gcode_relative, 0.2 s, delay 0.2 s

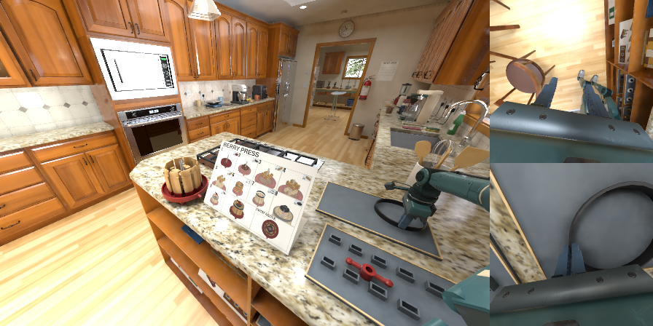R 338 -728 30, 1 0 -100, 60 -80 1, 4. L 377 424 270, -1 2 -100, 15 -99 -2, 52. Base. Camera 116 -29 527, 83 -28 -48, -31 -95 0

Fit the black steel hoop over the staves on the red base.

T1 G91 G1 X0.2 Y3.2 Z28.6 A0.0 B0.0 C0.0 S0.0
